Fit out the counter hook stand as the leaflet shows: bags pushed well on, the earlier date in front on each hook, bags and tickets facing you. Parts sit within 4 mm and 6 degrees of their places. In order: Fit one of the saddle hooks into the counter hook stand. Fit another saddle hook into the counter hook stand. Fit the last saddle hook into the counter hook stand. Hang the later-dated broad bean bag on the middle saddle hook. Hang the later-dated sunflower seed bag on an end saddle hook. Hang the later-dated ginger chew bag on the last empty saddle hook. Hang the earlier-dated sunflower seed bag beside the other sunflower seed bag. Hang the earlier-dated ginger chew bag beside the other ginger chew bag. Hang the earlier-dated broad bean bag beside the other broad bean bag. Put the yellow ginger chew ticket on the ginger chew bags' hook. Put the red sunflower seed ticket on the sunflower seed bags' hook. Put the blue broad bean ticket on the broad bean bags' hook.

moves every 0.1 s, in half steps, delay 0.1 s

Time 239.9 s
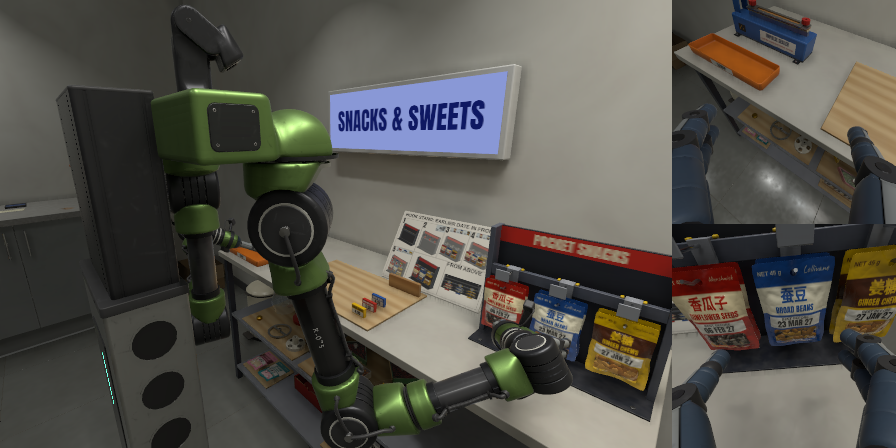C515 R615612417569534564568500427111t500435646i512563646m488563647e508623373 L410606550524558578596500471126t500575645i512426647m488426647e412626451

hold
R466492529497500503500t500508500i500491500m500492500
R438486561494500507500t500512500i500488500m500488500
R413482586492498508500t500512500i500489500m500488500
R405480594491500510500t500503500i500498500m500498500
R403480596491500510500t500503500i500497500m500498500
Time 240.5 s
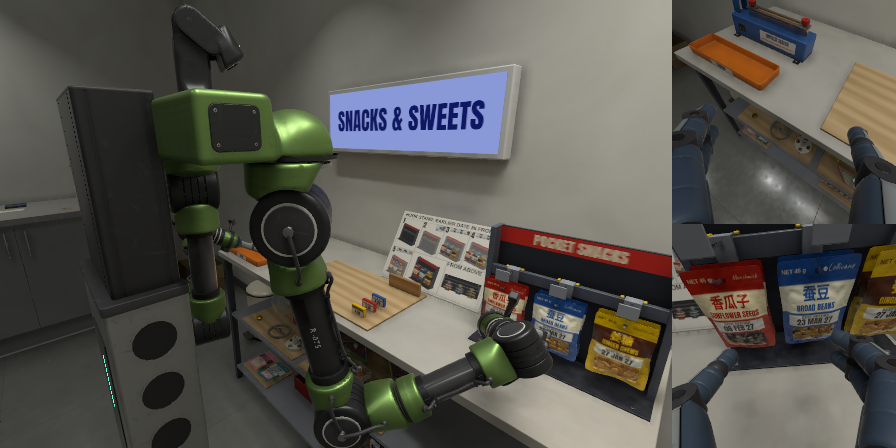C515 R608610425568537563568500427090t500446646i512553646m488553647e503624375 L410606550524557578596500471126t500575645i512426647m488426647e412626450

R403480596491500510500t500501500i500498500
R401482593492498508500t500503500i500497500m500497500
R400486589494498507500i500499500m500498500
R397492584495498505500t500503500i500497500m500498500
R396496582497498505500t500501500i500499500m500499500
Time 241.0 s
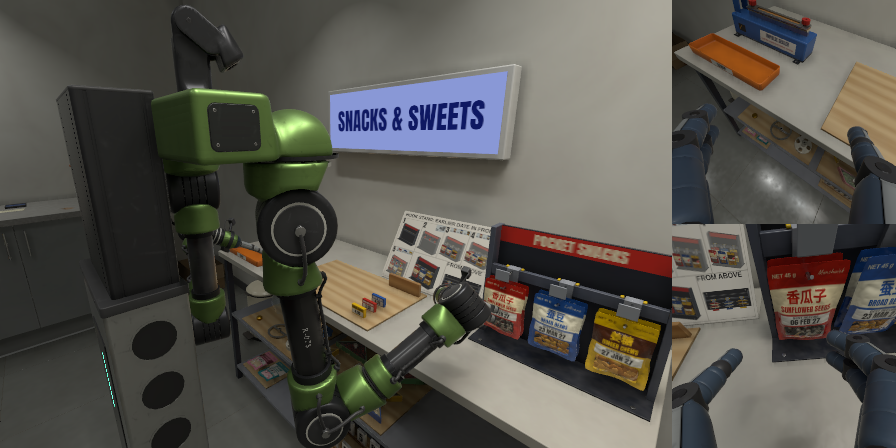C515 R588607445565546560568500427084t500449646i512550646m488550647e493625376 L410606550524558578596500471126t500575645i512426647m488426647e412626450

R393500577t500499500
R390506572t500499500i500501500
R385510565
R384516560503498497500
R382522554505498495500
